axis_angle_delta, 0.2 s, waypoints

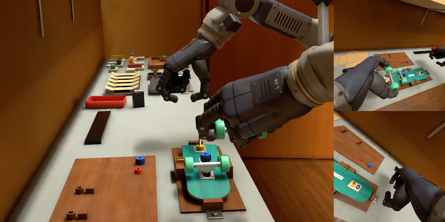R 535 -257 92, 0 0 -100, 99 13 0, 13, tips 17 27 106, 17 67 107, 7 43 74, -10 40 66, -22 39 59. L 434 51 134, 10 -70 -71, -99 -14 0, 68, tips 15 -6 124, 24 -89 125, 6 -90 126, -10 -43 56, -22 -42 51. Base. Camera 466 702 331, 11 -96 -26, -99 -10 -3

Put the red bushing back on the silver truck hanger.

right position: 0.2 -0.4 0.0; gripper: 1.3; thumb: 0.0 0.0 0.0; index: 0.0 0.0 0.0; middle: 0.0 0.1 -0.1; ring: 0.0 0.0 0.0; little: 0.0 0.0 0.0
left position: -0.9 -0.1 -2.1; rotation: 0.13 0.97 0.19 3.0; gripper: 5.3; thumb: 0.1 -1.2 0.0; index: 0.0 0.7 0.0; middle: -0.1 0.5 0.0; ring: 0.0 0.0 0.0; little: 0.0 0.0 0.0
base: 0.0 0.0 0.0
